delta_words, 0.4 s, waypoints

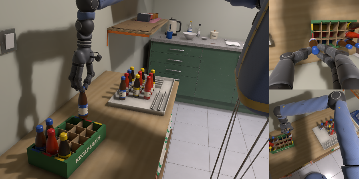R -201 423 992, -3 100 -8, -46 -8 -88, 13, tips 0 -17 175, 15 19 177, -15 19 177. Base. Camera 663, 3 39 92, 100 -7 0

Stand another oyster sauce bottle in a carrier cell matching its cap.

R left 77 up 1 near 120 ccw 5 tipleft 1 close 13t500525487i500480492m500480492 B500500500
